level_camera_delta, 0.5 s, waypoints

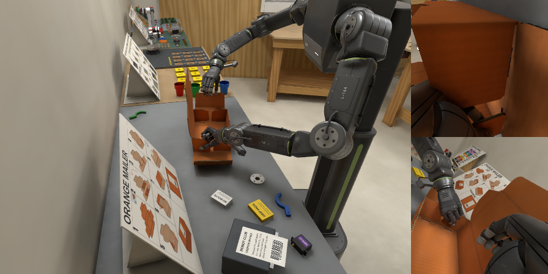R 30 516 1092, -7 94 -33, -38 -33 -86, 64, tips 13 1 105, 18 77 105, 3 79 105, -10 78 102, -24 80 90. L -18 633 853, -79 61 -5, 7 0 -100, 0, tips 12 -30 105, 15 -39 104, 6 -38 53, -9 -37 46, -18 -35 43. Base. Camera 1463, 0 57 82, 100 1 0

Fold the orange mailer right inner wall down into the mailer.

R504506602464530501485t500506500i500491500m500490500r500490500l501491502 L497508499500500503501t505463479i506529479m500500500r499501502l500500500 B500500500
